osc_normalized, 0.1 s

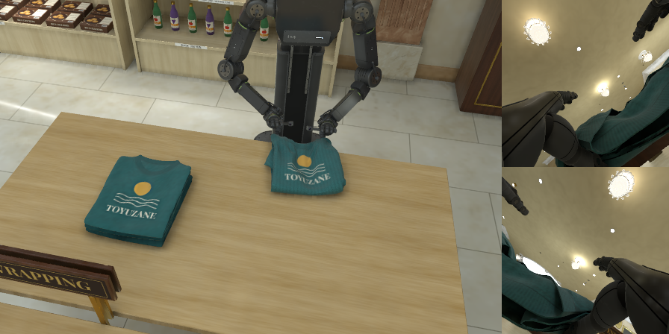R 486 -105 817, 96 4 -27, 27 1 96, 81, tips 12 -3 104, 21 113 89, 3 120 94, -13 114 89, -30 101 75. L 501 71 806, 96 -15 -25, -25 4 -97, 81, tips 12 2 105, 21 -113 90, 3 -120 94, -13 -115 89, -30 -100 76. Base. Camera 1880 -177 2055, -70 -2 -71, -4 100 1

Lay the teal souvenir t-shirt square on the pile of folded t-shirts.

[0.004, 0.004, 0.014, 0.001, 0.018, -0.002, -1.00, 0.000, 0.000, 0.000, 0.000, 0.000, 0.000, 0.000, 0.000, 0.000, 0.000, 0.000, 0.000, 0.000, 0.000, 0.000, -0.002, 0.004, 0.018, 0.002, 0.029, 0.001, -1.00, 0.000, 0.000, 0.000, 0.000, 0.000, 0.000, 0.000, 0.000, 0.000, 0.000, 0.000, 0.000, 0.000, 0.000, 0.000, 0.000, 0.000, 0.000]
